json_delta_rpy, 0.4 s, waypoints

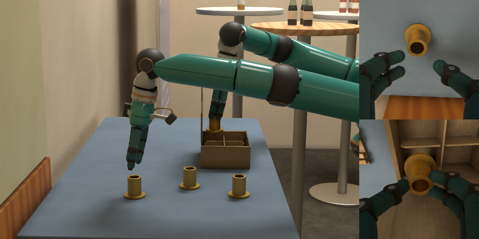R 571 -3 131, 19 3 -98, -14 99 0, 23, tips 0 -20 145, 12 20 146, -12 20 146. L 718 380 94, 19 2 -98, -13 99 0, 36, tips 0 27 146, 12 -26 146, -12 -26 146. Base. Camera 355 1699 510, 18 -96 -23, -98 -19 0

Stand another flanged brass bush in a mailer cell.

{"right": {"position": {"x": 4.8, "y": -0.8, "z": -50.4}, "grip": 0.07, "thumb": {"thumb_x": 0.0, "thumb_y": 15.5, "thumb_z": -6.1}, "index": {"index_x": 0.0, "index_y": -11.9, "index_z": -4.1}, "middle": {"middle_x": 0.0, "middle_y": -11.8, "middle_z": -4.2}}, "left": {"position": {"x": -3.5, "y": -3.1, "z": -31.8}, "grip": 0.31, "thumb": {"thumb_x": 0.0, "thumb_y": 1.1, "thumb_z": 0.0}, "index": {"index_x": 0.0, "index_y": -1.7, "index_z": 0.0}, "middle": {"middle_x": 0.0, "middle_y": -1.7, "middle_z": 0.0}}, "base": {"forward": 0.1, "left": -0.2, "turn_left": 0.0}}
